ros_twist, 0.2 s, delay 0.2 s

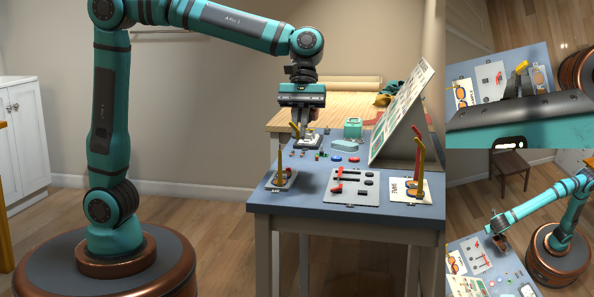R 671 133 142, 21 -46 -86, -91 -41 0, 8. Camera 1307 -836 432, -65 71 -27, 74 67 -3

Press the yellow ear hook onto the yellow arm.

twist: {linear: {x: -0.053, y: -0.021, z: -0.027}, angular: {x: -0.26, y: -0.12, z: 0.00}}
gripper: {position: 0.000}
